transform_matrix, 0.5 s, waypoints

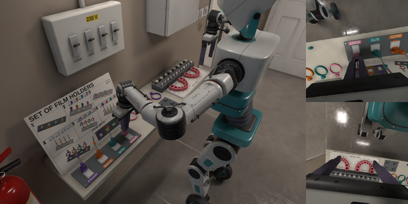R 290 -200 222, 0 0 -100, 0 100 0, 128. L 408 447 62, 14 0 -99, 1 100 0, 11. Base. Camera -111 930 795, 45 -63 -63, -81 -59 2
right matrix: -1.000 -0.001 0.000 0.290 -0.001 1.000 0.000 -0.200 0.000 0.000 -1.000 0.222; gripper: 0.128
left matrix: -0.991 0.010 0.135 0.408 0.009 1.000 -0.002 0.447 -0.135 -0.001 -0.991 0.062; gripper: 0.011
base: 0.000 0.000 0.000

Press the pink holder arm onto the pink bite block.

right matrix: -1.000 0.000 0.000 0.290 0.000 1.000 0.001 -0.200 0.000 0.001 -1.000 0.222
left matrix: -0.991 0.010 0.136 0.408 0.010 1.000 -0.002 0.447 -0.136 -0.001 -0.991 0.051; gripper: 0.000
